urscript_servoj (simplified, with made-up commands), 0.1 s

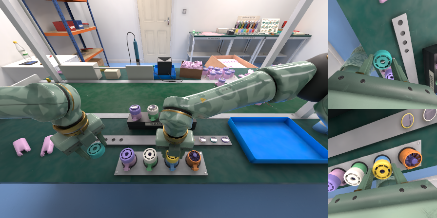R joints 121 17 -109 118 -108 84 -104, 418 -31 61, -1 0 -100, -6 -100 0, 50. L joints 134 59 -117 133 125 -93 154, 418 237 100, 0 -1 -100, 82 -57 0, 50. Torso joints 167. Base. Head 0 42. Camera 232 0 455, 74 0 -67, 0 -100 0
right: servoj([2.1193, 0.2986, -1.8955, 2.0509, -1.8830, 1.4702, -1.8097])
right: rq_move(139)
left: servoj([2.3395, 1.0235, -2.0429, 2.3270, 2.1850, -1.6215, 2.6838])
left: rq_move(139)
set_torso([0.167])
set_base([0.000, 0.000, 0.0000])
set_head([0.0012, 0.7336])

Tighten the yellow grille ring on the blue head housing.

right: servoj([2.0767, 0.3100, -1.8611, 2.0521, -1.9318, 1.5229, -1.2971])
right: rq_move(152)
left: servoj([2.3400, 1.0230, -2.0427, 2.3263, 2.1859, -1.6219, 2.6836])
left: rq_move(152)
set_base([0.000, 0.000, 0.0003])
set_head([0.0026, 0.7335])
